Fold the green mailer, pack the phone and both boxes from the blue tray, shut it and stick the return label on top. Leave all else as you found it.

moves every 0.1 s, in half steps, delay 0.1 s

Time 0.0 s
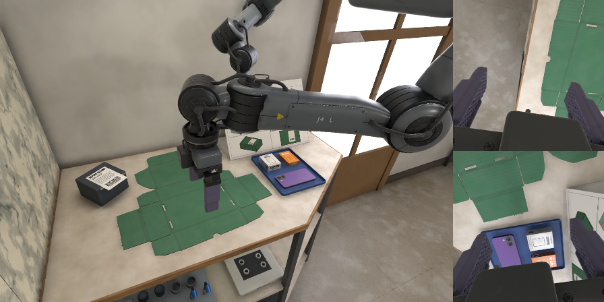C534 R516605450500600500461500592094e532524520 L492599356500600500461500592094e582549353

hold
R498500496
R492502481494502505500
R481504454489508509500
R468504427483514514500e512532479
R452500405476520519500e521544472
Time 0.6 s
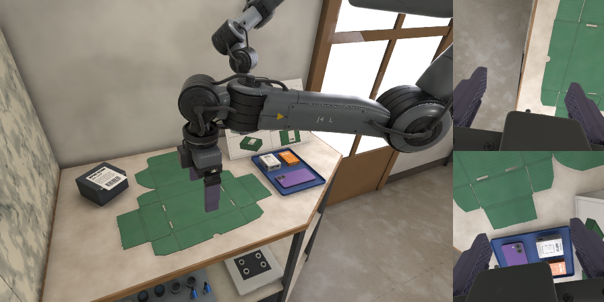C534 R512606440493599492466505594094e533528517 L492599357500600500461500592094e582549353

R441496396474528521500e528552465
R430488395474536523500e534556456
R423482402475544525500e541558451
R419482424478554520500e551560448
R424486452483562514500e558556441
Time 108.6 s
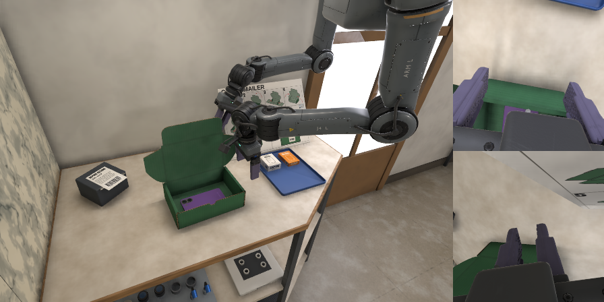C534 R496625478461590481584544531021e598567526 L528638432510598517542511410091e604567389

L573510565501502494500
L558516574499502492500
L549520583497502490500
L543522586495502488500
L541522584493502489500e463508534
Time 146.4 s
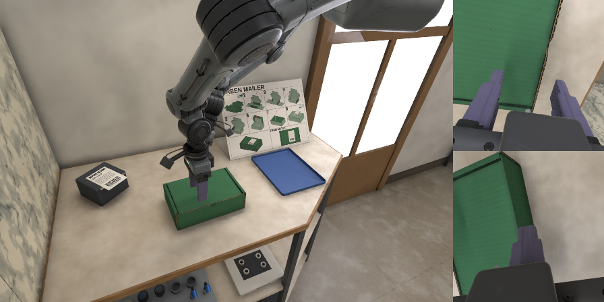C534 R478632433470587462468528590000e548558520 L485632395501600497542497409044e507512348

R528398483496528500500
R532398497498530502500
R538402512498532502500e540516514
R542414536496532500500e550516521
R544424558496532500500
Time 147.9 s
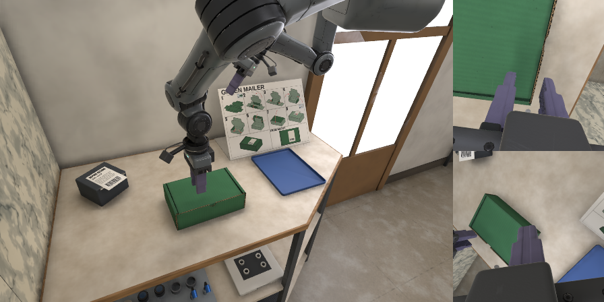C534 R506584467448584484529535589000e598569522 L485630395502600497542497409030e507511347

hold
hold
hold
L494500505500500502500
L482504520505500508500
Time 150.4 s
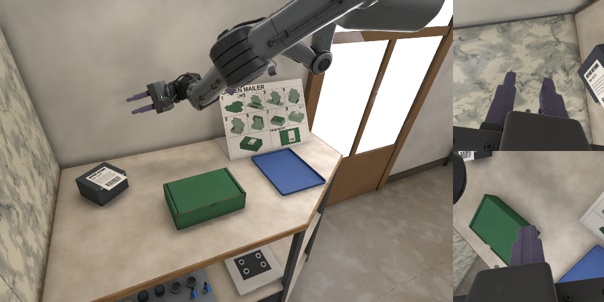C534 R506584467448584484529535589000e597568523 L425591450405531497531592476030e510533381

L500498498500498502500
hold
hold
hold
B499503506
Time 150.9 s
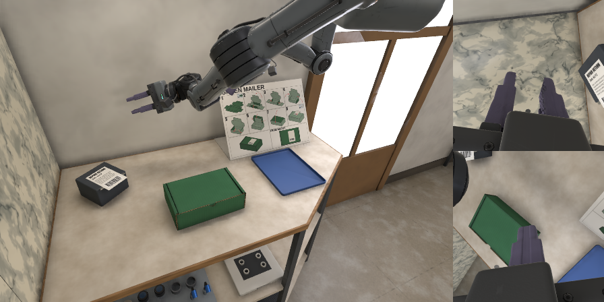C534 R506584467448584484529535589000e597568523 L425591450405531496531592476030e509533381

B496509521
B493515537
B491517545
B492515540
B495510524
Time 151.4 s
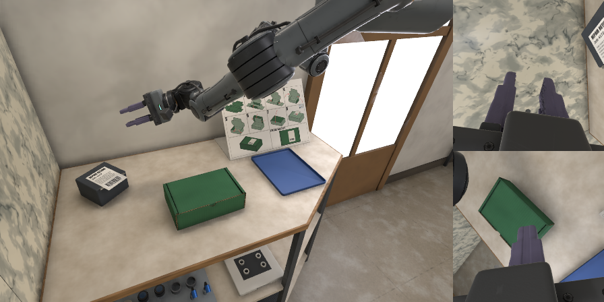C534 R507584448450584478518535592000e590568516 L429591421406531484533592480030e521533364

hold
hold
hold
hold
hold
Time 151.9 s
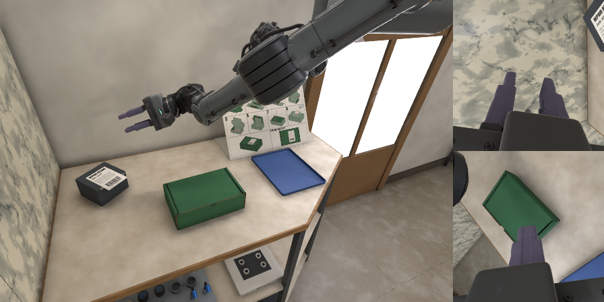C534 R507584446450584477517535592000e589568515 L429591418406531483534592480030e522533362

hold
hold
R500502500e500502500 L500502500
R500510500e500510500 L500510500e500510500
R500522500e500522500 L500522500e500522500
R500534500e502534498 L500534500e500534500
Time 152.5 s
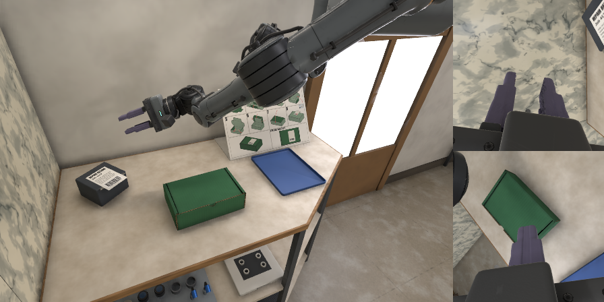C534 R507587446450584477517535592000e589570515 L429593418406531483534592480030e522536362

R500542500e495538509 L500542500e500540500
R500550500e477534531 L500550500e502544504
R500548500e479534528 L500548502e502544504
R500546502e490536515 L500544502e502544502
R502544498e496540504 L502542498e500542500
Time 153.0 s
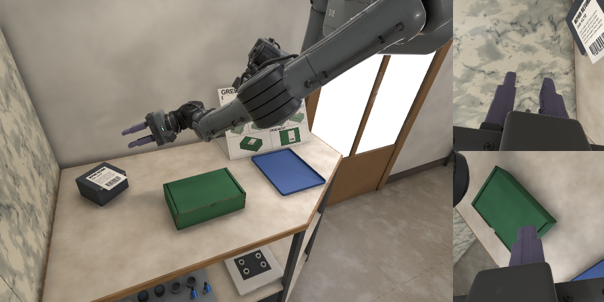C534 R507600446450584477517535592000e585580520 L429606418406531483534592480030e523548363

R500542498e500542500 L500542498e500540500
R500540500e502542498 L498540500e500540500
R500538500e505542491 L500538500e500540500
R500538500e502540498 L502538500e500540500
R500538500e504540496 L500538500e500538498
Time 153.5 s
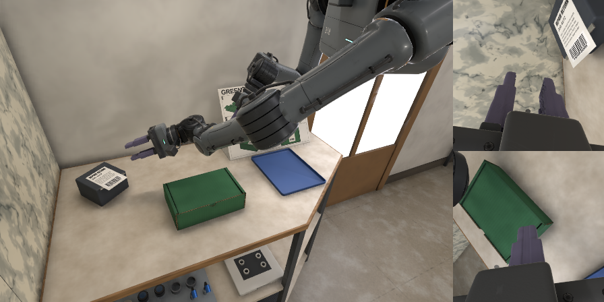C534 R507611446450584477517535592000e585592520 L429617418406531483534592480030e523559363

R500538502e502540498 L500538500e500538500
R500540500e500538500 L500538500e500538500
R500538500e502540498 L500538500e500538500
R500538500e500540500 L500538500e500540500
R500538500e502540498 L500538500e500538500
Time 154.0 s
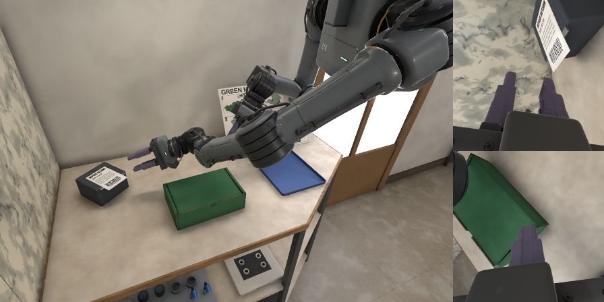C534 R507622446450584477517535592000e585603520 L429628418406531483534592480030e523570363

R500538500e504540496 L500538500e500538500
R500538498e504540498 L500536500e500538500
R500534500e514544482 L500534500e498536496
R500524502e528546461 L500524500e495530494
R502512500e517526474 L500510500e498516496
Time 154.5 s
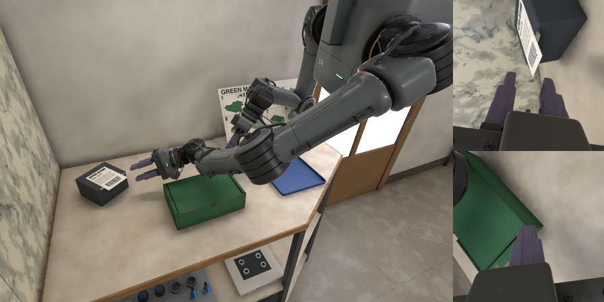C534 R507631446450584477516535592000e589615515 L429637418406531483534592481030e522580362

Re502506496
hold
hold
hold
R500500498 L498504498
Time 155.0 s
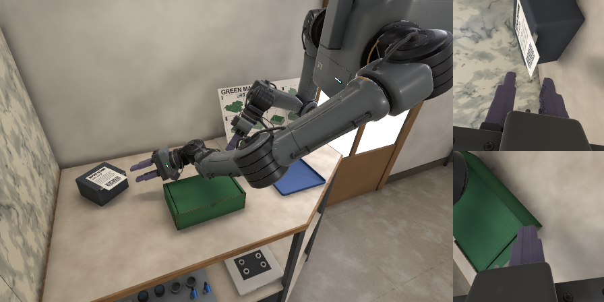C534 R507631446450584477517535592000e589615514 L429638418406531483534592480030e522580362

L475514497
L453524493
L445526492
L449524491
L459516492
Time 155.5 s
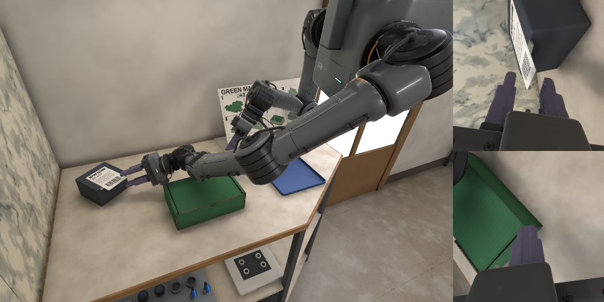C534 R507631446450584477517535592000e589615514 L418643416406530483533592480030e524583370

L473508493
L486504498
hold
hold
L502500500500500500470
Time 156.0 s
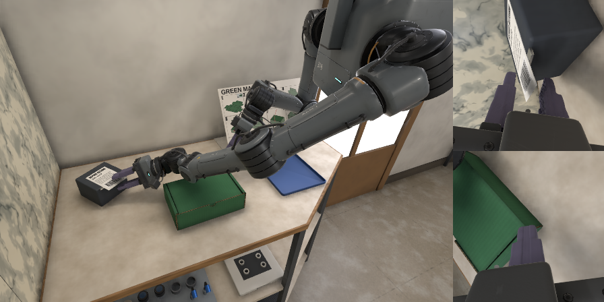C534 R507631446450584477517535592000e589615514 L414644416406531483534592480030e524583374

hold
hold
hold
hold
hold
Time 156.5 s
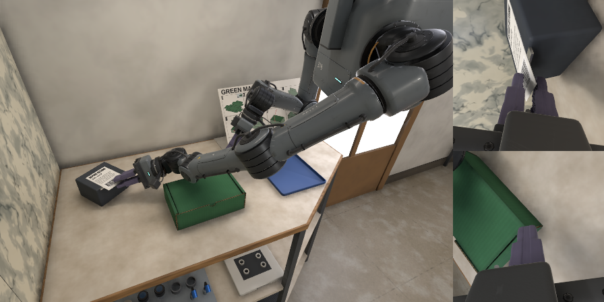C534 R507631446450584477517535592000e589615514 L414643416406530483533592481006e524583373

hold
hold
hold
hold
hold
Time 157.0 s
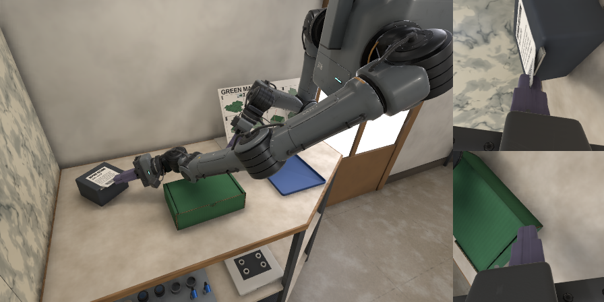C534 R507631446450584477517535592000e589615514 L414641416405528483531594483000e524583373

R497502494493514495500 L502514498
R490502485489528489500 L502506500
R488502481487532487500 L506492499
R490502481485534488500 L512474503497502494500
R490502483485534488500 L532456521500508498500
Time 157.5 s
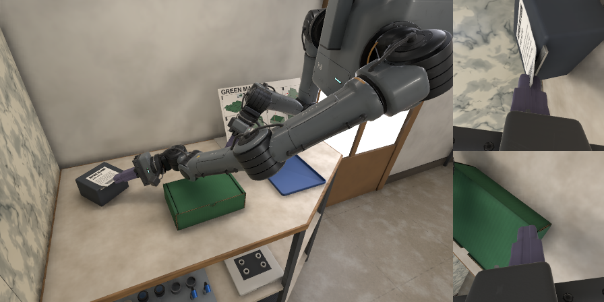C534 R505632442453586480540541582000e588617507 L415639416406530483533592481000e522582369

R486502481487532487500 L546448533502512502500
R488502481487532487500 L563448527502516504500
R490502481487532487500 L577454510504520504500e494462422
R488502481487532487500 L582476475504520504500e501460411
R486502481485532488500 L579494445504518504500
